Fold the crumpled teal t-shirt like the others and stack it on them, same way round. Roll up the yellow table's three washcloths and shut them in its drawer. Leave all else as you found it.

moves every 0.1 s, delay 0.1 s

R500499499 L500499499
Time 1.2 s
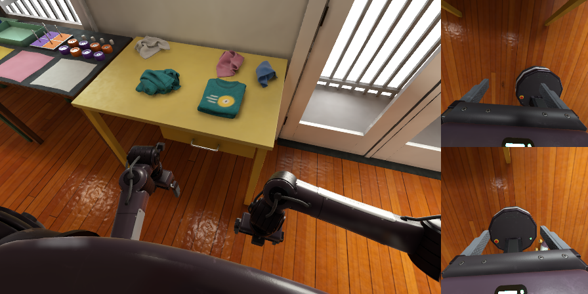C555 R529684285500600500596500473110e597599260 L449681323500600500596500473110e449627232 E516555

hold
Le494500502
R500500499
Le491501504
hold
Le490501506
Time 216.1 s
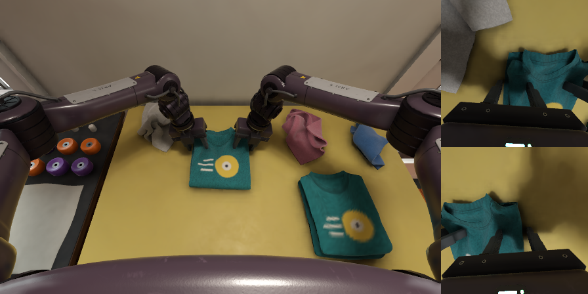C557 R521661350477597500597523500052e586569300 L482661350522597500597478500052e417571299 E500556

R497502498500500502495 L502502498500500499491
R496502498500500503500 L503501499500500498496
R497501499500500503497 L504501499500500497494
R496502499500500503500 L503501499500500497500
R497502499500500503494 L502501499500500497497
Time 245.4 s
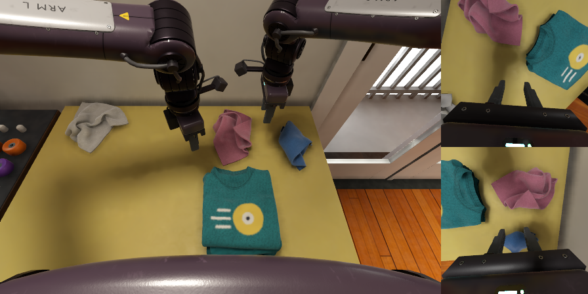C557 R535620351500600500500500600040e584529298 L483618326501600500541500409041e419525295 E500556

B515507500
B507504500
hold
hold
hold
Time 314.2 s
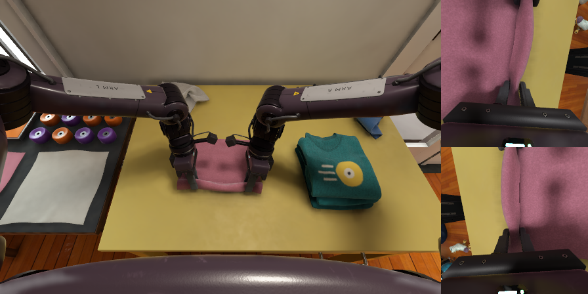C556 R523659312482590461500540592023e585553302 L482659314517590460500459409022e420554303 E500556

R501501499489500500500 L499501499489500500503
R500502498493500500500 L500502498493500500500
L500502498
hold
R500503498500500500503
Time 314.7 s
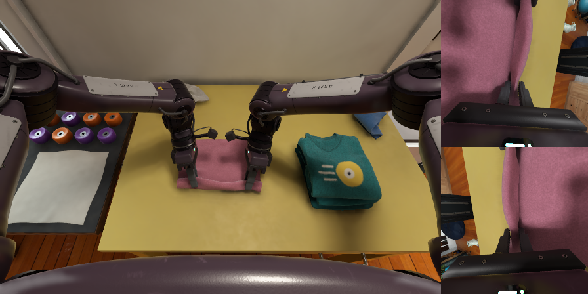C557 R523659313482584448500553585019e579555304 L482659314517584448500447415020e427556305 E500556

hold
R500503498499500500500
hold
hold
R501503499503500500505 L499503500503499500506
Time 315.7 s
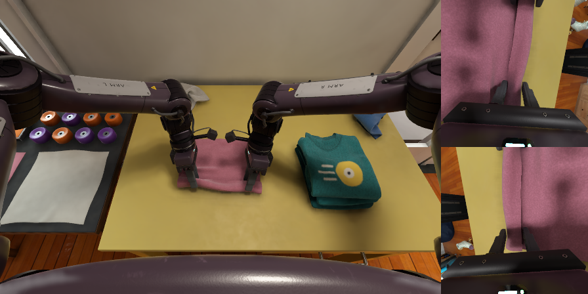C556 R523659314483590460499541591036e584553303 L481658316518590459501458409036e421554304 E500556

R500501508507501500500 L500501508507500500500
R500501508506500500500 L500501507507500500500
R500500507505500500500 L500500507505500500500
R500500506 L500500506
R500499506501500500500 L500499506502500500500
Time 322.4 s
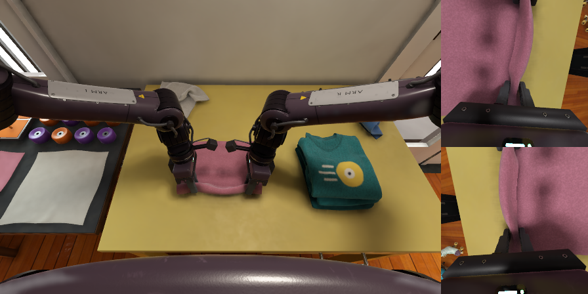C557 R523659310483593467500534594018e589553300 L482659311517593466500466406018e416553301 E500556

R500498500491500500497 L500497501491500500497
R500498500491500500500 L500498500490500500500
R500497501490500500500 L500498501490500500500
R500497501489500500500 L500498500489501500500
R500498500488500500497 L500498500488501500497
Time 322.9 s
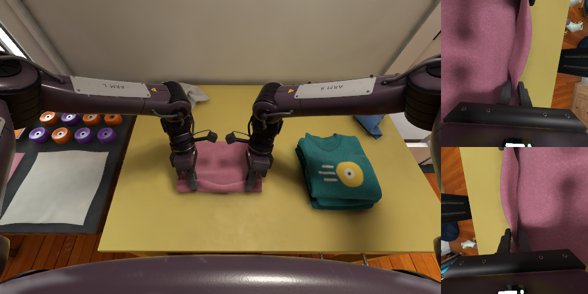C557 R523658311482586451500549587015e583554303 L482658312517586451500450413015e422554303 E500556

R501499500487500500500e470505508 L500498500487500500496
R500498500487500500500 L500498499487500500500
R500497500488500500500 L499498499488500500500
R500498499489500500500 L500497500489500500500
R499498499493500500500 L501498499493500500500
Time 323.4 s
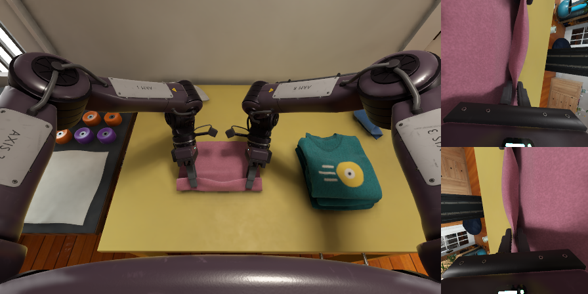C557 R523657312482570431500570571012e566558306 L482657313517570430500429429011e441559306 E500556

L501499499
L499499498
hold
hold
hold
R501499499502500500504 L499499498502500501505
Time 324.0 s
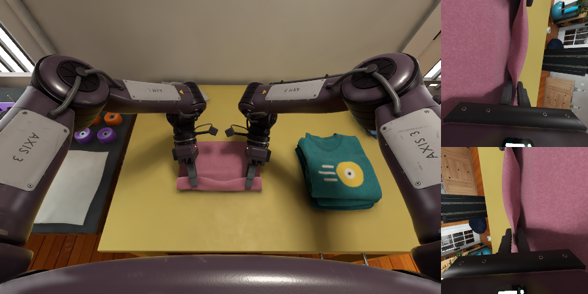C557 R523657312482569429500572570012e563558306 L482657313517568429499428431011e443559306 E500556

R501497499505500500508 L499498498505500501509
R500496499506500500500 L500496498506500500500
R500497499506500500512 L500496498506499500513
R500497500506500499500 L499497499506499500500
R500496501507500499505 L500497500507500500506
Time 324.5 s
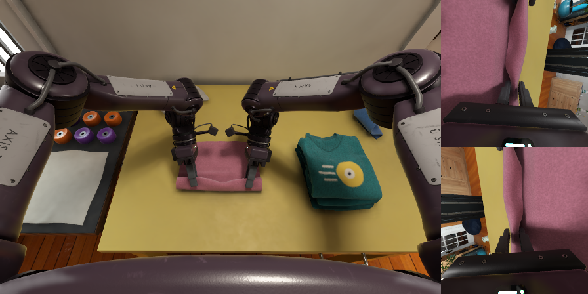C557 R523656312482575436500565576024e571556306 L481656313517575436501435424024e433557305 E500556

R500497502508500500500 L500498501508500500500
R500499503509500500505 L500498503509500500505
R500499504510500500500 L500499504510500500500
R500499504510500500505 L500499504510500500505
R500499504510500500500 L500499504510500500500
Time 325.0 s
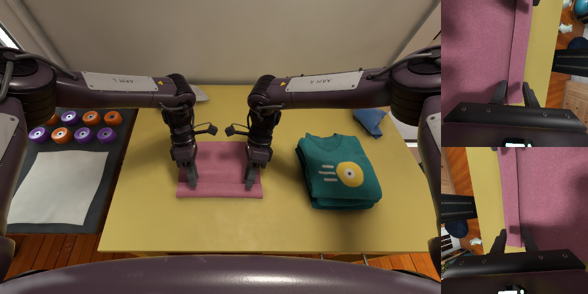C557 R523655314483585449501551586038e580553303 L481655315517584449501448414039e424554304 E500556

R500499504510500500504 L500499504510500500503
R500499505509500500500 L500500505509500500500
R500500505508500500503 L500500506508500500504
R500501506508500500500 L500500506509500500500
R501500506509500500504 L500500506509500500504
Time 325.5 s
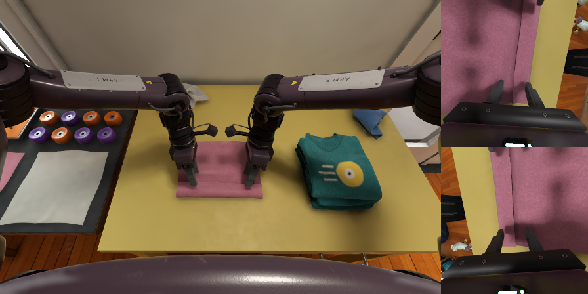C557 R523655317483591463501537593046e585551302 L482655318517591463501462407047e420552302 E500556

R501500506509500500500 L500500506508500500500
R500500506508500500500 L500500506508500500500e497495499
R500500507509500500500e504498498 L500500506510500500500
R500501507511500500500e505495498 L500501507511500500500
R499501507512500500500 L499501507511500499500
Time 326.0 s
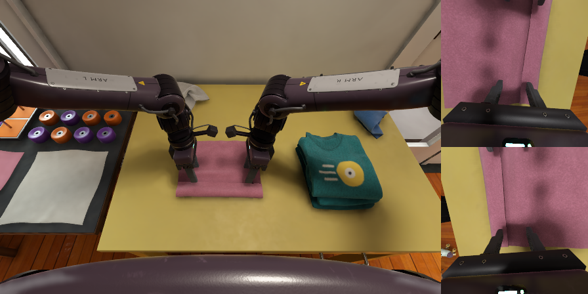C557 R523655322483597481500519598050e589549300 L482655322517597481501481402051e415549300 E500556

R500502506511500500500 L499502506511500500500
R500502504509500500500 L500502505510500500500
R500501502508500500500 L500501503508500500500
R500501502507500500500 L500501501507500500500
R500501501506500501500 L500501501506500500500
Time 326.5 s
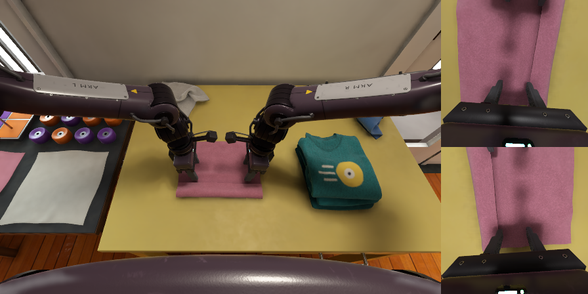C557 R523657325483599498500502600050e592549299 L481657325517599498500497400051e412549299 E500556

R500500500504500500500 L500500500504500500500
hold
hold
hold
R500494506500499500496 L497494505500500501496
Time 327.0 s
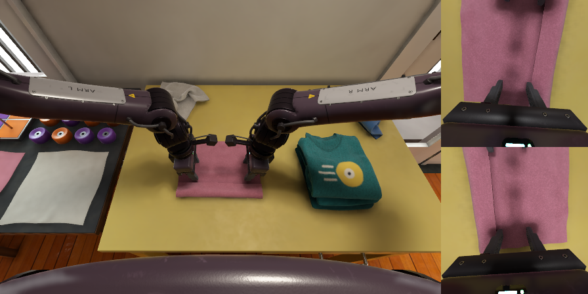C557 R523657325483599504500496600050e593549298 L482657326517598504501504400051e411549298 E500556

R499489513500499499494 L495488511500500501493
R499491519500500498500 L495491517499500501500
R500496523499500498500 L495497522499500502500
R500499526 L495500524499500502500
R500500526499500498495 L496500524499500502500
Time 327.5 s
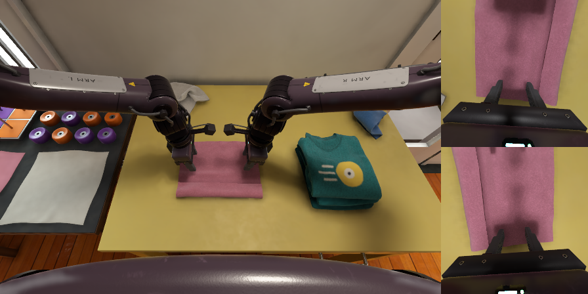C557 R523654334485599503500497600044e589548300 L479654334515599503500503400051e413548299 E500556

R500499525e479499508 L496499523499500502495
R500499525499500498497 L496499523499500502493
R500499525 L495499523
R500500524499500498500 L496500522499500502500
R500505517 L498505516
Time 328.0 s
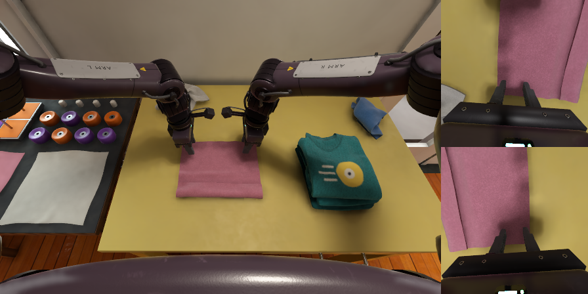C557 R523654348488599500499500600036e579548304 L477654347512599500500500400037e421548302 E500556

R500510509 L500510509
R501513504501501499500 L500512505501500501500
R501511504 L500511504501500502500
R500507502500500499500 L500507502
Le506501503
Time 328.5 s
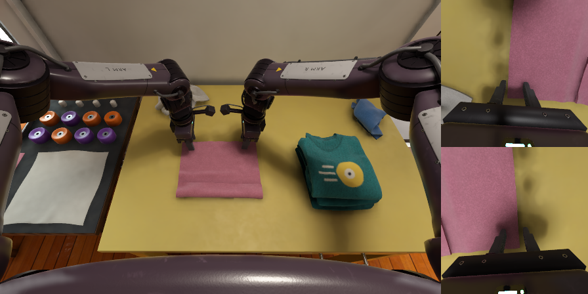C557 R523660355491600500500500600036e572553305 L476660353509600500500500400037e428553304 E500556

hold
R501499499501500500500
R501499499
hold
hold
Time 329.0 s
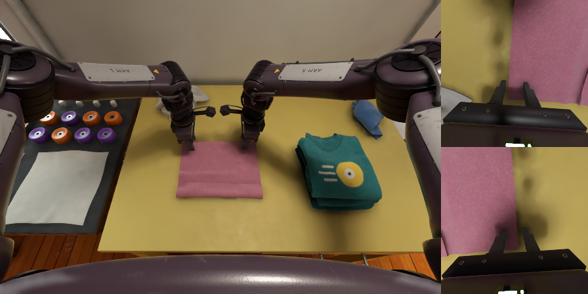C557 R523661355491600500500500600036e572553305 L476660353509600500500500400037e428552304 E500556

R500500499 L500500499
R499502498 L500501499
R499503498
R500503499
R500503499 L500500499
R500503499500500500495 L500501499500500500495
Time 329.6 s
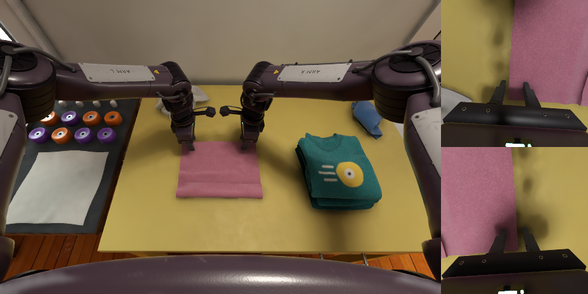C557 R522661355491600500500500600036e571553306 L476661354509600500500500400036e428552305 E500556

R500502498 L500501498
L500501498
hold
L500501499
L500501499500500500497
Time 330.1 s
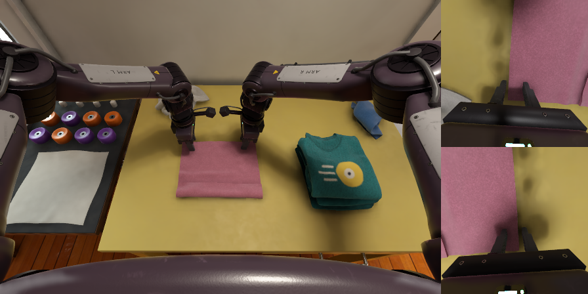C557 R522661355491600500500500600031e571553306 L476661354509600500500500400032e428553305 E500556

L500502499
hold
R500502499500500500495 L500501499501500500495
hold
hold
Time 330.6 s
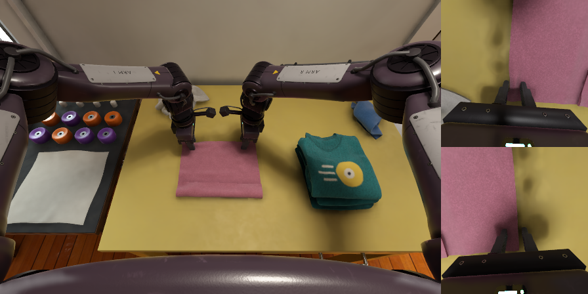C557 R522661355491600499500501600031e571554306 L476661353508600500500500400024e428553305 E500556

R500502498501500500500
R501502499501500500490 L500502499500500500495
R501503499501500500490
R501502499501500500497 L500502499500500500494
R501502498 L500502498
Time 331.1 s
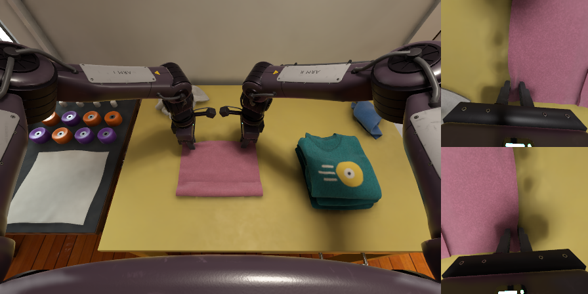C557 R522662355491600500499500600017e571553306 L476661353509600500500500400019e428553305 E500556

R501503498500500500492 L500502498501500500496
R501502498500500500492
R501503498500500500497 L500501499500500500497
R501502498
R501502498 L500502498
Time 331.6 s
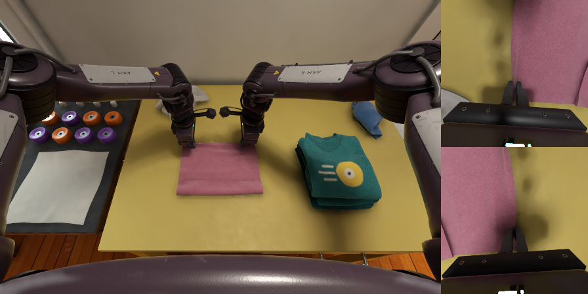C557 R522661355491600500499500600007e572553306 L477661353508600500500500400006e428553305 E500556

hold
hold
R501502498500500500504 L499502499500500500509
R501502498500500500495 L500502498500500500490
R501503498
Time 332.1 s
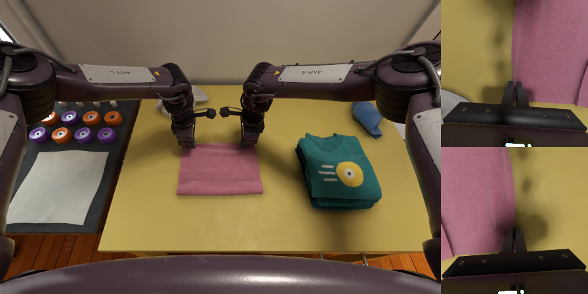C557 R522661354491600500499500600005e572553306 L477661353508600500500500400006e428553305 E500556

hold
R501502497
hold
hold
R501503498
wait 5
R501490496500500499500 L499490496
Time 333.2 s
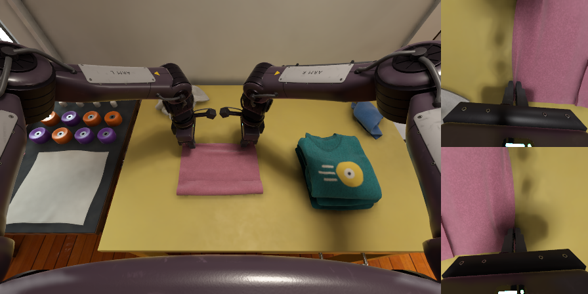C557 R522661354491600500499500600003e572553306 L477661353508600500500500400005e428553305 E500556

R501478493 L499478493
R501471492500501499500 L499470493
R502470491 L499469492500500501500
R502470492499500498500 L499470493
R502471494 L499471495500500501500
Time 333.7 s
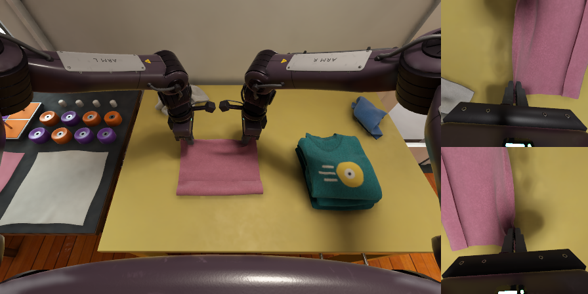C557 R523650351492600501500499600003e577546304 L476650350508600500500500400005e423546303 E500556

R501470496501500499500 L499470497501500501500
R501470498502500499500e503482496 L499469498502500500500e497482496
R501469499503500500500e501481496 L499469499503500500500
R501469498503500500500 L499469499503500500500
R501469498502500500500 L500469499502500500500
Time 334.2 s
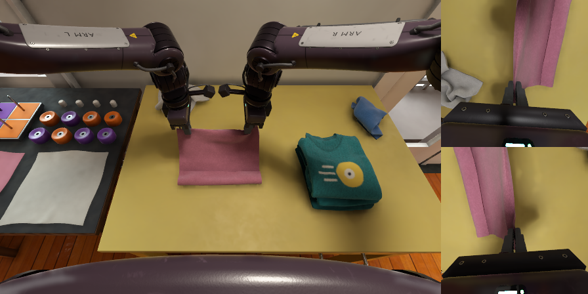C557 R523632350493600504500496600003e581534301 L476632349508600504500504400005e418535299 E500556

R501469499502500499500 L500468500502500500500
R501469499503500499500 L499469500503500501500
R500469500503500500500 L499469500503500501500
R501472504503500500500 L499472504503500500500
R501474508504500499500 L500474509504500500500e504487497
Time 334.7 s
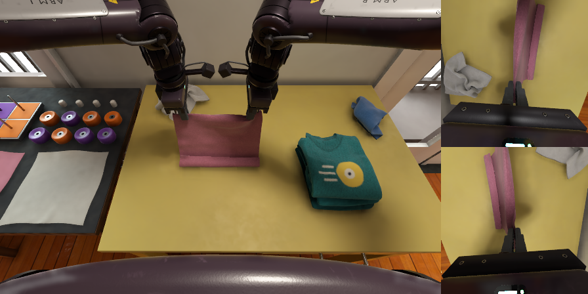C557 R523615350493599509500491600003e584527297 L476615349508599509500509400004e416527296 E500556

R501476510504500499500 L500476512504500500500e506487497
R500476510504500500500 L499476512504500500500
R500476510504500500500 L499476511505500501500
R501476510504500499500e493488497 L500475511505500501500
R501476510504500499500 L500475510504500500500
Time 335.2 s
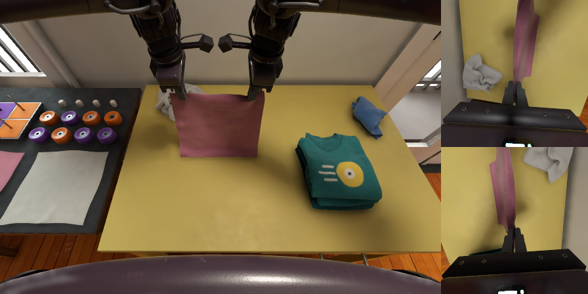C557 R523602356493598516500484599003e582520295 L476602356507598516500517401004e418521293 E500556

R500477510504500500500 L500477509504500500500
R500486506503500500500 L499486506
hold
hold
R501500499
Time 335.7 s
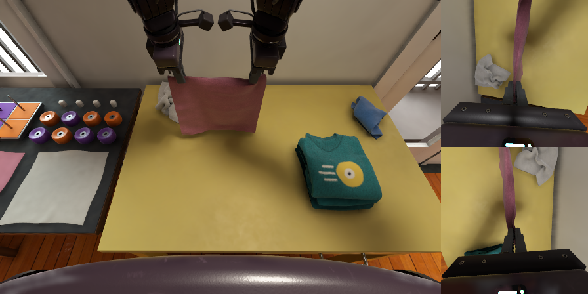C557 R523594360493598520500480598003e581518294 L476594360508598520500520402004e419518293 E500556

hold
hold
hold
hold
hold
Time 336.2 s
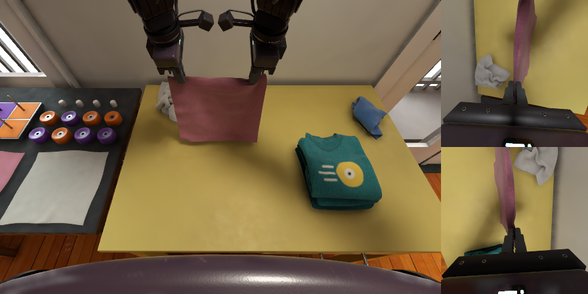C557 R523594360493598520500480598003e582518294 L476594359508598520500520402004e419518293 E500556

hold
hold
hold
hold
hold
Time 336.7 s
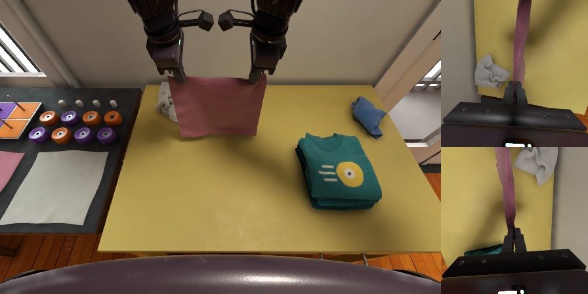C557 R523594360493598520500480598003e582518294 L476594359508598520500520402004e419518292 E500556

hold
hold
hold
hold
hold
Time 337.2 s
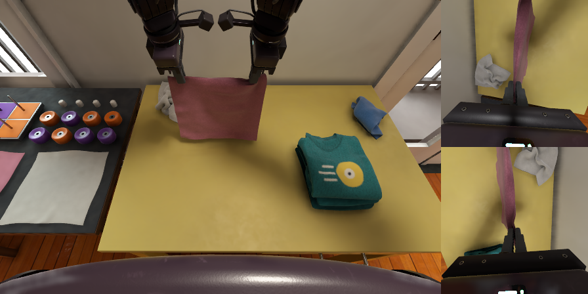C557 R523594360493598520500480598003e582518294 L476594359508598520500520402004e419518292 E500556

hold
hold
hold
hold
hold
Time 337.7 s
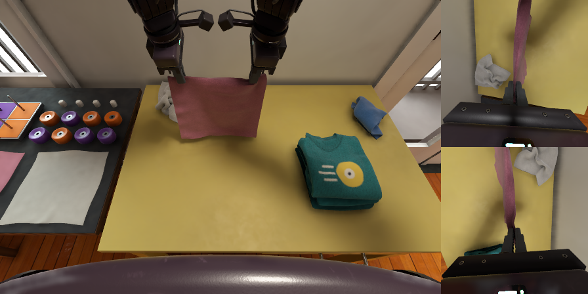C557 R523594360493598520500480598003e582518294 L476594359508598520500520402004e419518292 E500556

hold
hold
hold
hold
hold
